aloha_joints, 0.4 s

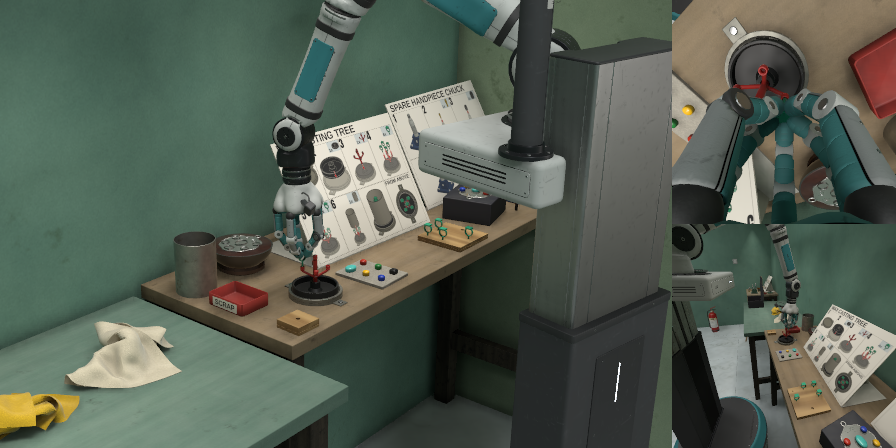R joints -30 52 106 3 26 15, 467 246 103, -8 -2 -100, 97 21 -8, 7, tips 0 -14 145, 13 -4 145, 6 9 144, -6 9 145, -12 -3 146. Torso joints 862. Base. Camera -1045 1407 865, 72 -60 -35, -64 -77 1
[-0.529, 0.911, 1.844, 0.058, 0.459, 0.262, 0.05, 0.000, -0.014, 0.145, 0.013, -0.004, 0.145, 0.006, 0.009, 0.144, -0.006, 0.009, 0.145, -0.012, -0.003, 0.146, 0.862, 0.000, 0.000, 0.000]

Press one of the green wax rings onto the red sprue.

[-0.529, 0.919, 1.838, 0.058, 0.456, 0.262, 0.13, 0.000, 0.016, 0.121, -0.026, 0.002, 0.111, -0.005, -0.018, 0.122, 0.006, -0.018, 0.123, 0.027, 0.005, 0.109, 0.862, 0.000, 0.000, 0.000]
